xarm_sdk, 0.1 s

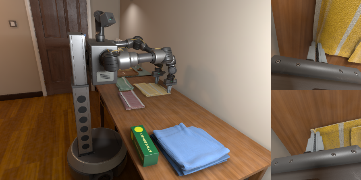R 630 -114 776, 1 0 -100, -100 1 -1, 3. L 629 112 776, 1 0 -100, -100 0 -1, 5. Base. Camera -164 -1191 1353, 36 84 -41, 93 -37 6
right.set_servo_cartesian([629.8, -114.3, 775.9, -179.7, 0.0, -90.4])
right.set_gripper_position(21)
left.set_servo_cartesian([628.8, 112.1, 776.3, -179.5, -0.1, -90.2])
left.set_gripper_position(41)
base.move(0.0, 0.0, 0.0)

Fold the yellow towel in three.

right.set_servo_cartesian([627.7, -115.8, 790.6, -179.9, -0.1, -90.3])
right.set_gripper_position(0)
left.set_servo_cartesian([626.0, 111.7, 790.0, -179.8, 0.0, -90.2])
left.set_gripper_position(53)
base.move(-0.1, 0.0, 0.0)
